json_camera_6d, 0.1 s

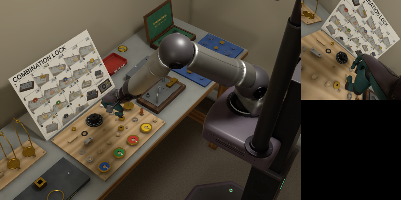R -151 54 1611, 5 66 75, -78 -45 44, 13, tips 17 28 106, 17 67 108, 6 44 75, -10 40 67, -22 39 60. Base. Camera 1272, 0 -70 -71
{"arm": {"position": [-0.151, 0.054, 1.611], "rotation": [-0.625, 0.607, -0.491, -0.779, -0.446, 0.441], "gripper": 0.013, "thumb": [0.017, 0.028, 0.106], "index": [0.017, 0.067, 0.108], "middle": [0.006, 0.044, 0.075], "ring": [-0.010, 0.040, 0.067], "little": [-0.022, 0.039, 0.060]}, "base": [0.000, 0.000, 0.000]}

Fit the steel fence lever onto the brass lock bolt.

{"arm": {"position": [-0.202, 0.099, 1.586], "rotation": [-0.624, 0.622, -0.473, -0.779, -0.451, 0.435], "gripper": 0.013, "thumb": [0.017, 0.027, 0.106], "index": [0.017, 0.067, 0.107], "middle": [0.006, 0.044, 0.074], "ring": [-0.010, 0.040, 0.066], "little": [-0.021, 0.039, 0.060]}, "base": [0.000, 0.000, 0.000]}
